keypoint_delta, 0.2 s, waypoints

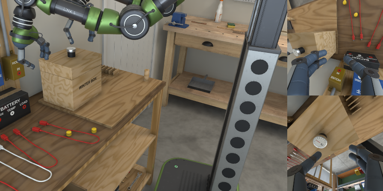R -249 349 1147, 14 97 -17, 82 -2 57, 69, tips 0 -44 145, 12 43 147, -12 42 146. L -362 371 923, 14 91 40, -52 41 -75, 41, tips 0 30 145, 12 -29 146, -12 -28 146. Base. Camera 642, 3 47 88, 100 -7 0

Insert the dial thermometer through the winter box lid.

R548500511499500497506499502i500501500m500501500 L501500500501497504497501497t500500500i500500500m500500500 B500500500
